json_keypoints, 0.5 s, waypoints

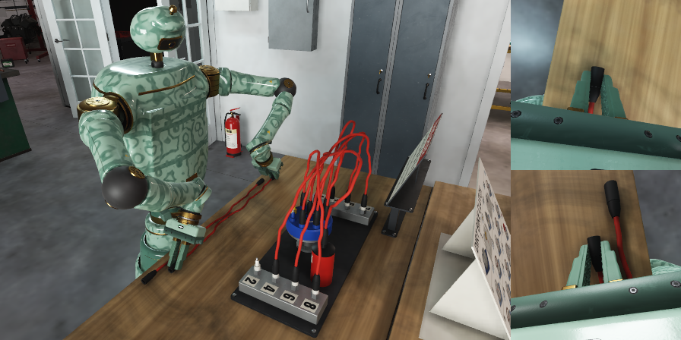R 301 -279 16, 1 -58 -81, -100 -2 0, 16. L 306 325 16, 2 57 -82, 100 -3 0, 16. Base. Camera 897 -833 709, -45 77 -46, 87 50 -2
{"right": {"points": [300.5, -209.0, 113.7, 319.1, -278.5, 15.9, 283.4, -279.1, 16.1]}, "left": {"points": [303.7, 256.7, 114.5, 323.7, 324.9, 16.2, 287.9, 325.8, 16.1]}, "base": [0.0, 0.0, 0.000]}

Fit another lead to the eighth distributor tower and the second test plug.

{"right": {"points": [327.6, -241.2, 195.6, 341.8, -284.7, 84.2, 321.8, -282.9, 82.7]}, "left": {"points": [327.9, 218.2, 200.3, 349.6, 267.6, 92.7, 330.4, 263.6, 88.9]}}
